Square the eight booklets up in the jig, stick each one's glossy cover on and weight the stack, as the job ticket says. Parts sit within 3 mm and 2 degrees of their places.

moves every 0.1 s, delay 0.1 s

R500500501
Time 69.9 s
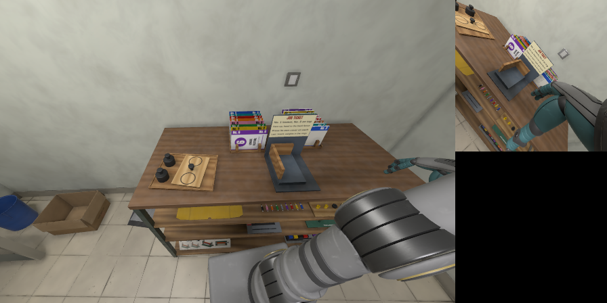C542 R620583310500600500483500599081t513490603i518589604m503590605e552550269

R500497501
R500490501e500491500
R500480501e500482500
R500472501e500474500
R500469501e500471500
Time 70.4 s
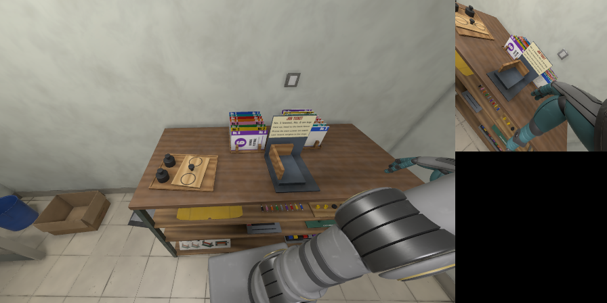C542 R619581309501600500483500599081t513490603i518589604m503590605e551550268

R500471501e500470500
R499477501e499473500
hold
hold
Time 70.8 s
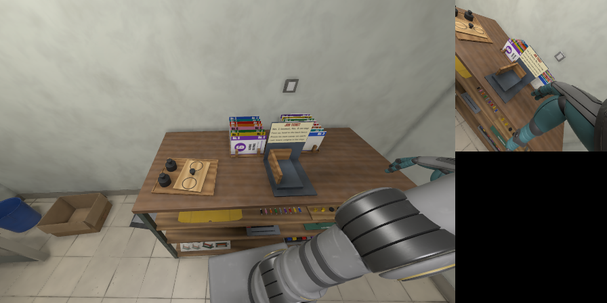C542 R620580313500600500481500598081t513490603i518589604m503590605e553549272

R500498501
hold
hold
R496501510t500501500i500499500m500499500
R491503520t500506501i500494501m500493500
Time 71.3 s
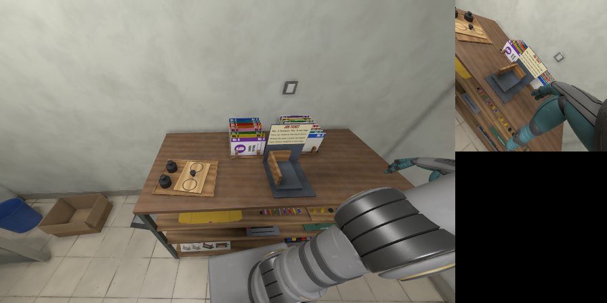C542 R617582307500600500484500599081t513490603i518589604m503590605e549550267

R482506537500499500500t500511501i500489501m500488500
R475508550500498500500t500515501i500486501m500488500
R467510563t500513500i500488500m500488500
R462512571500498500500t500511500i500489500m500488500
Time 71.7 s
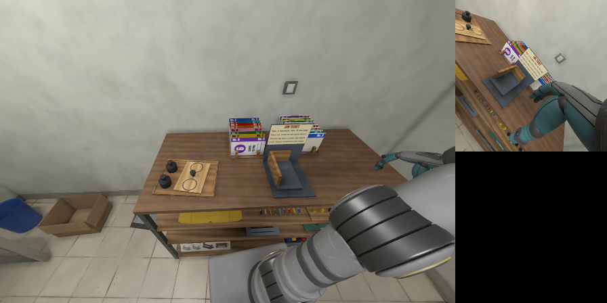C542 R613584316500600500483500599066t513500605i518578606m503579605e547549268

R457513575501498500500t500512500i500490500m500488500
R453514576t500513500i500488500m500488500
R450515574t500511500i500488500m500488500
R448515572502499500500t500510500i500488500m500488500
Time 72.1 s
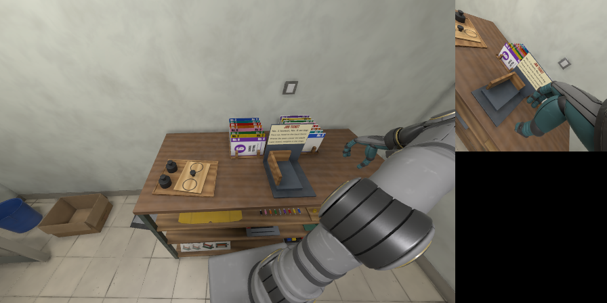C542 R601588338500600500481500598037t513514605i518564606m503565605e544549270

R445516570502499501500t500509500i500494500m500495500
R444516569503499501500t500504500i500495500m500495500
R442517567503500501500t500504500
R441517566t501508498i500492498m500495499
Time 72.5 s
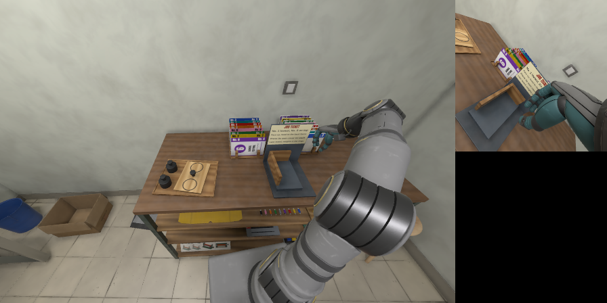C542 R584593361500600502480498598017t513525605i518554606m503555606e544549274

R439518564503501500500t500502500i500499500m500499500
R438519563504501500500i500501500
R438520563504501501500
R439520563504501501500
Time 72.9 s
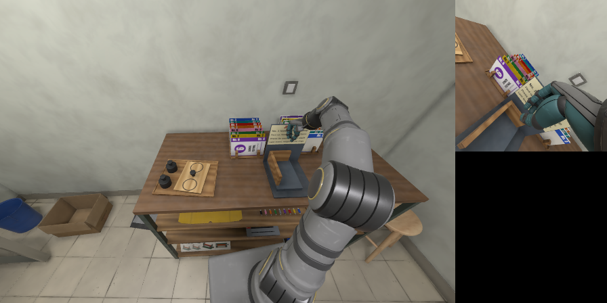C542 R566598382499600504481496598010t513528604i518550605m503552605e545551282

R439521563504501501500t500499500
R440522563504501501500
R440524563504501501500
R442525563504502500500
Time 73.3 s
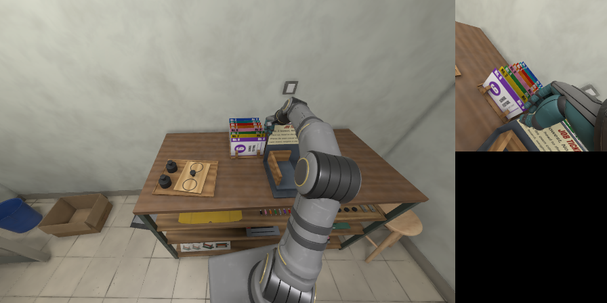C542 R546605402498600508482492598012t513527605i518552605m503552605e545557295

R446524560504502500500
R452522554504502500500
R463518543
R473513532
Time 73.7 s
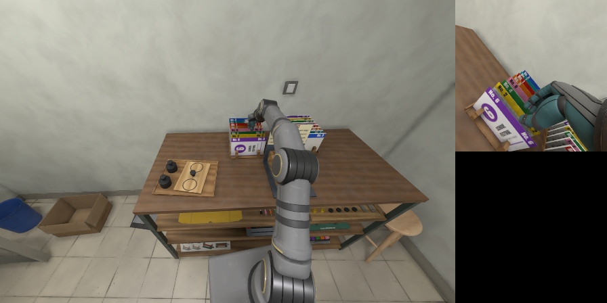C542 R529612421498599511483488598013t513527605i518552605m503552606e539570312

R484508519
hold
R498501503501500500500
hold
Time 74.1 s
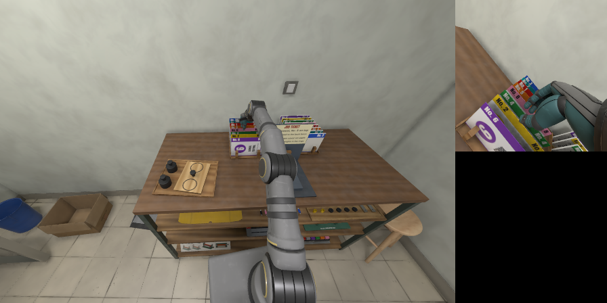C542 R522616429498599513484487598013t513527605i518552605m503552606e534580320

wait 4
R501499500
hold
hold
hold
B501498499
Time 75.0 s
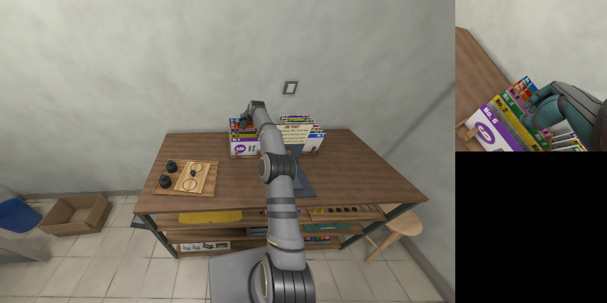C542 R522615429498599514484486598013t513527605i518552605m503552606e534580320

B503491498
B505480496
B508469494
R504500501 B511459492
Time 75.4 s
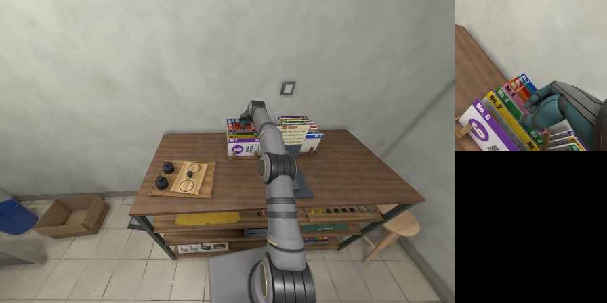C542 R524615432498599514483486598013t513527605i518552605m503552606e535579323

B513452490
B515445488
B516440487
B517436487
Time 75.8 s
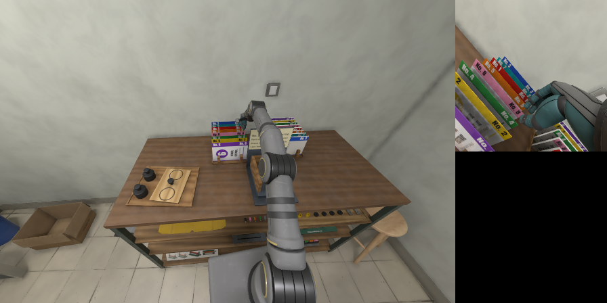C542 R528617433498599514483486598013t513527605i518552605m503552606e538582322

B517435486
B517435486
B516438487
B515441488
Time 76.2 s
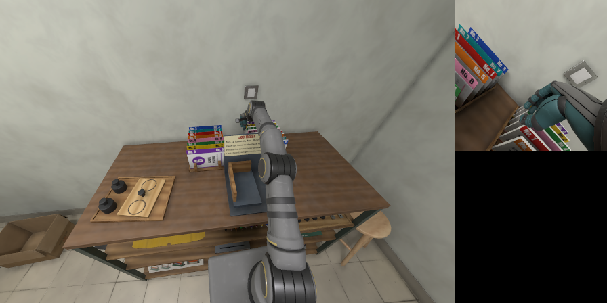C542 R526618432498599513484486598013t513527605i518552605m503552606e535582321

B514447489
B513454490
B510463492
B507472494
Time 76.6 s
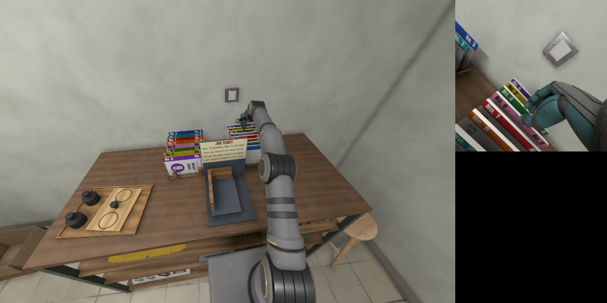C543 R519617431498599513483486598013t513527605i518552605m503552606e529581321

B505482496
hold
hold
hold
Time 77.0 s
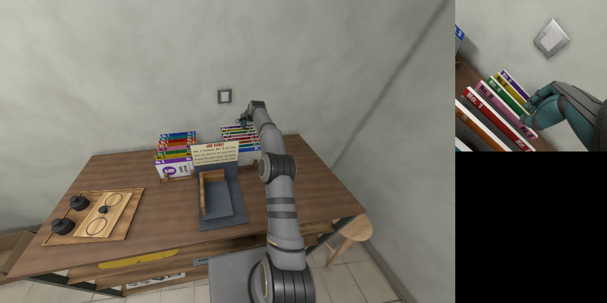C543 R523617430497599513482486597013t513527605i518552605m503552606e537582321

hold
hold
hold
hold
R499509500
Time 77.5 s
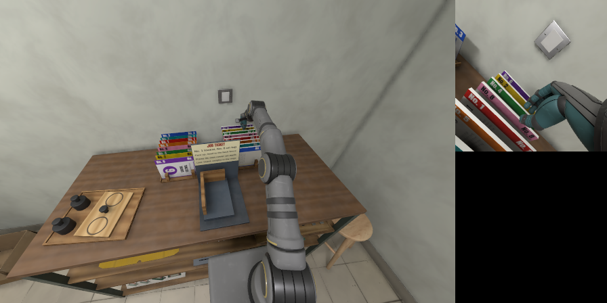C542 R521615429498599514483486598013t513527605i518552605m503552606e534580319

R499519501
R498526502
R498527502
R498520501
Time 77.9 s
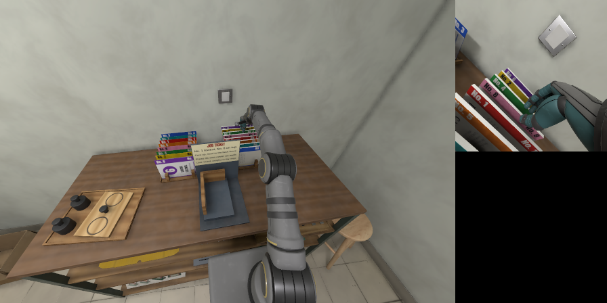C542 R521621429498599514483486598013t513527605i518552605m503552606e534580320

hold
hold
hold
hold
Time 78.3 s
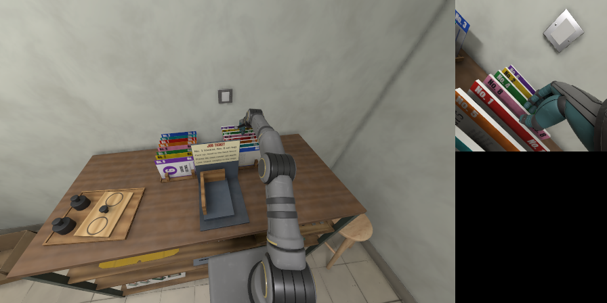C542 R520625429498599514483486598013t513527605i518552605m503552606e534581320

R501507500
R501515500
R501521500
R500522500
R500521499
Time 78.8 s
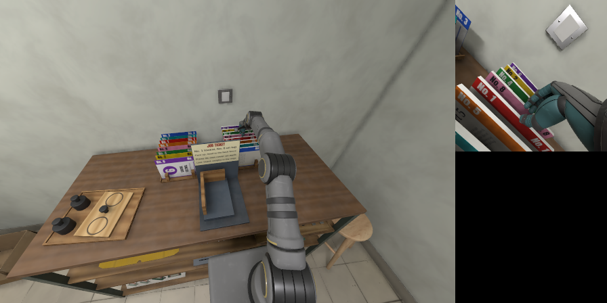C542 R520629429498599514483486598013t513527605i518552605m503552606e534581320

R500519499
R501513499
R500507500
hold
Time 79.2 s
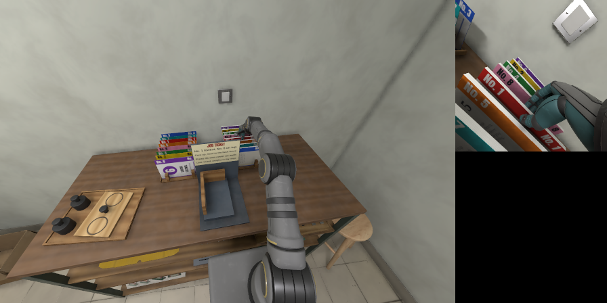C542 R520635429498599514483486598012t513527605i518552605m503552605e534582320

Rm500501500
hold
hold
Rt500506500i500495500m500496501
hold
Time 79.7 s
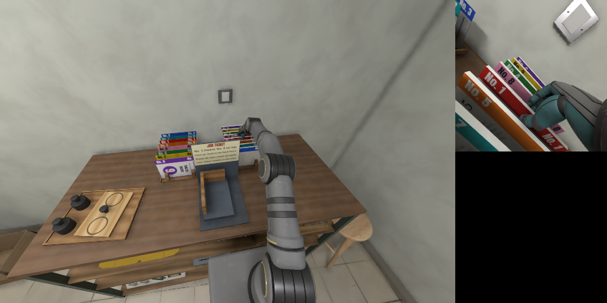C542 R520635429498599514483486598012t513527605i518552605m504550605e534582321

Ri500494500m500495500
Rt500501500i500494500m500494500
R502500496t501509497i500494498m500496498
R503500488t503525489i499486493m500492496
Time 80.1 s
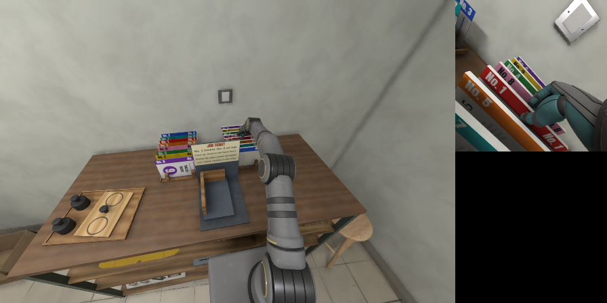C542 R520635429498599514483486598004t513530605i518547606m503547606e534582320

R504500480t505538477i498478486m501489492
R505499473t506539474i497475484m501487491
R506499469t505535477i497472483m501483490
R506498470t505533478
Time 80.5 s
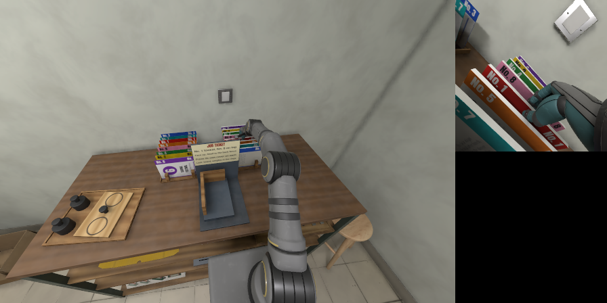C542 R521636425498599514483486598000t513536603i518548606m505549606e535576316

R504498479
R502498491
R501498498
hold
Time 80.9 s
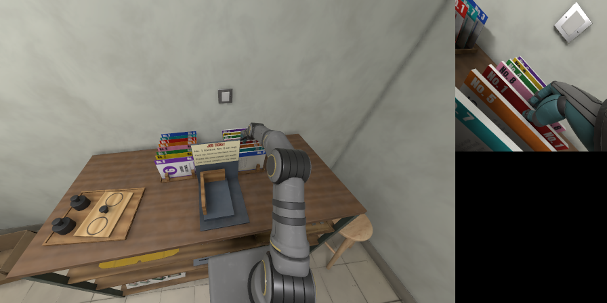C542 R522636418498599514483486598000t513535604i518548606m503548606e537570312

hold
R500499500
hold
hold
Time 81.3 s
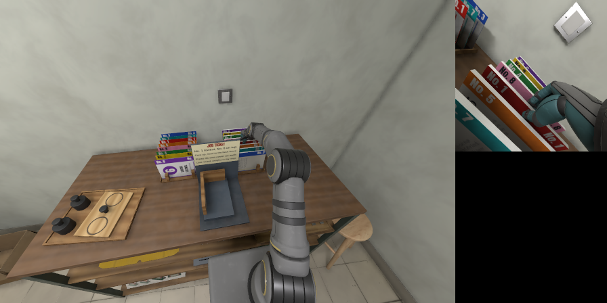C542 R522636418498599514483486598000t513534604i518547605m503547605e537570312

R501499500
R501499500
R501497500
R500489500
R500478500
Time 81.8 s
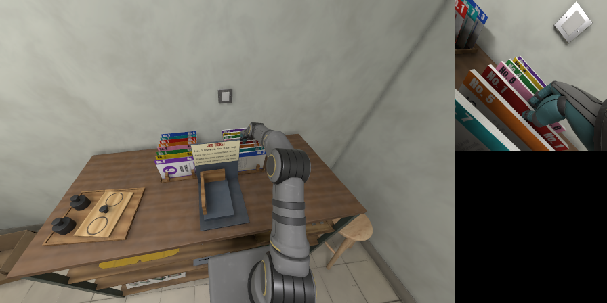C542 R522636419498599514483486598000t513534604i518547605m503547605e537570312

R500463500
R502449500
R506437501501501500500
R511428502
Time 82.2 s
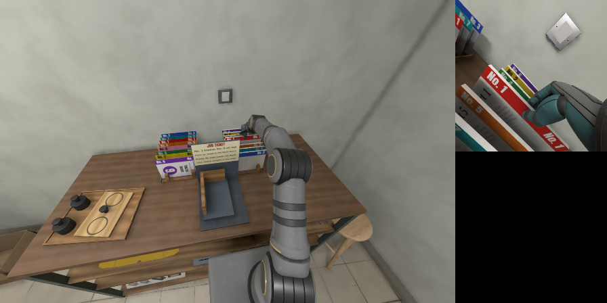C542 R522624419498599514483486598000t512534604i518547605m503547605e536568311

R518423500502502500500
R524423498502503500500
R528432492500506500500
R528446485498508500500
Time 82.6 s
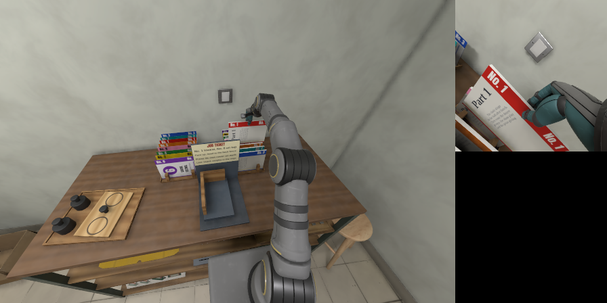C542 R528600419498599516486484598000t513534604i517547605m503547605e537566308

R528462477495510500500
R528476469492512500500
R530489459487516500500
R531500451483520500500
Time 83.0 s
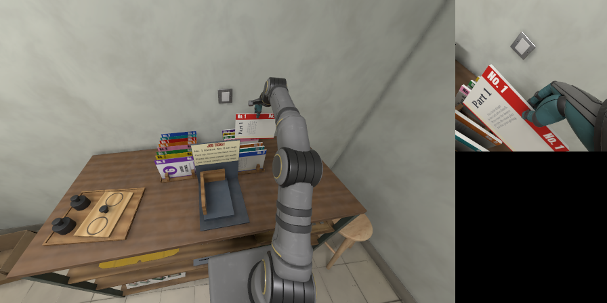C542 R536589411499599510497490599000t513534604i517547605m503547605e538564305

R532509448480522501500
R531516447478523503500
R528521450477523505500
R523525453477523506500
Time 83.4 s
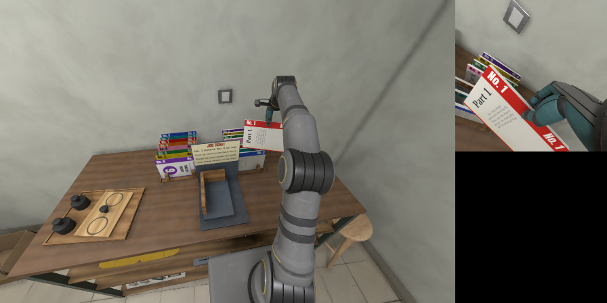C542 R546592395497599489520511597000t513534604i517547605m503547605e537558298

R515528456477523507500
R507531458477524508500
R499533460478524510500
R492535462479524512500
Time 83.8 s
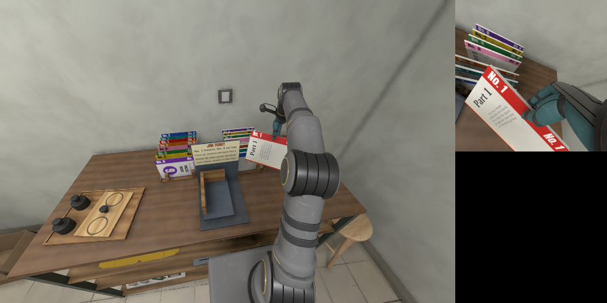C542 R550601380484593468542536584000t513534604i517547605m503547605e537556295

R486536463480524513500
R482537464481524514500
R478538464482524515500
R476538465483524516500
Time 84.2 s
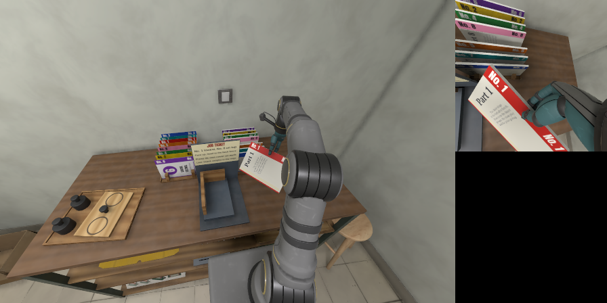C542 R545612368461581457554558561000t513534604i517547605m503547605e537555293

R474538465484524517500
R472538467486524518500
R470538468487524519500
R469538470489524520500
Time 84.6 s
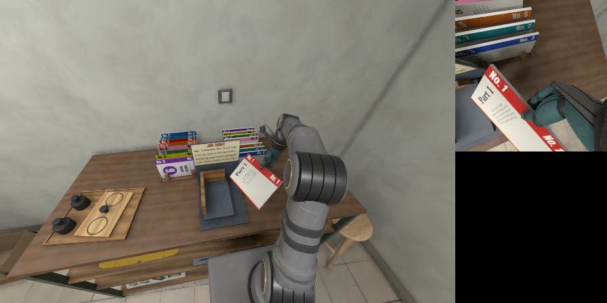C542 R536624357435564458554577535000t513534604i517547605m503546605e538554291

R468538472490524520500
R468538474492524520500
R470535477493523519500
R473531481495521517500t504535477m501486492
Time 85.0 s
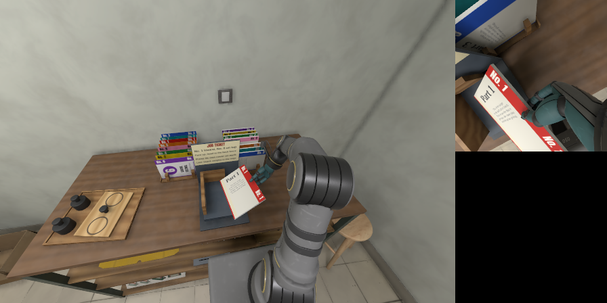C542 R524636348414543472541590514000t513533604i517547605m503546605e538553289

R479524486497517513500
R484517490498512510500
R491510494499507506500
R496505497
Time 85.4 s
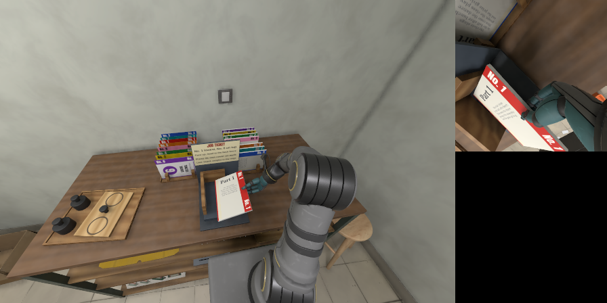C542 R517643344405530487529596504000t513533604i518546605m506546605e539553289

hold
hold
hold
hold
hold
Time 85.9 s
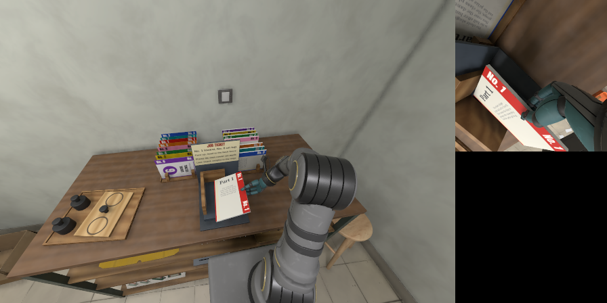C542 R517644344405528489528596503000t513533604i518545605m506546605e539553289

R499500501
hold
hold
R500499501500500501500
R500499500
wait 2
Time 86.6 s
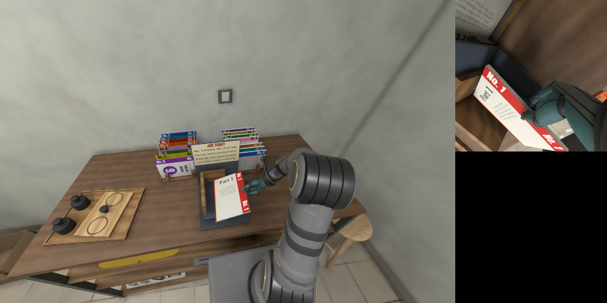C542 R516644344405528489527596503000t513533604i518545605m506546605e539553289

hold
R497502507500500498500
R493505514500500495500
R491509517501500493500
R491512516501500492500t505537477i498475485m499487493
